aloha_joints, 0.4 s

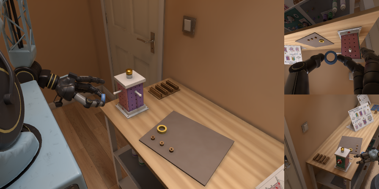R joints -66 50 11 132 -86 64 93, 376 341 1003, 77 -31 -56, 39 92 1, 39, tips 0 -35 176, 30 96 176, 0 28 178, -30 95 176. Torso joints 685. Base. Camera 158 -308 1474, 46 68 -57, 81 -58 -3
[-1.157, 0.867, 0.186, 2.305, -1.496, 1.114, 1.627, 0.26, 0.000, -0.035, 0.176, 0.030, 0.096, 0.176, 0.000, 0.028, 0.178, -0.030, 0.095, 0.176, 0.685, 0.000, 0.000, 0.000]

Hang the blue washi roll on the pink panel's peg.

[-1.275, 1.068, 0.053, 2.284, -1.904, 1.282, 1.786, 0.16, 0.000, -0.025, 0.173, 0.030, 0.095, 0.176, 0.000, 0.014, 0.173, -0.030, 0.094, 0.176, 0.686, 0.000, 0.000, 0.000]
